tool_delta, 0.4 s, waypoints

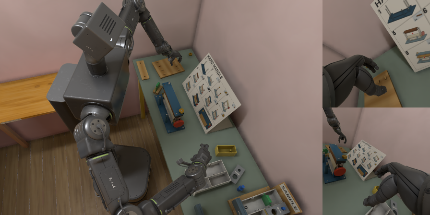R 203 956 377, -5 90 43, 64 -29 71, 67, tips 13 0 105, 20 79 106, 5 79 106, -8 34 55, -18 33 50. L 134 1056 1069, 6 100 2, -84 6 -53, 46, tips 13 -10 105, 20 -69 105, 5 -69 105, -8 -34 55, -18 -33 50. Base. Camera 2050, 3 83 55, 100 -3 0

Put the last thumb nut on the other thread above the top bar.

R500499500500500500501t500500500i500500500m500500500r500500500l500500500 L439467518498496465499t500500500m500500500r500500500l501500499 B502502500
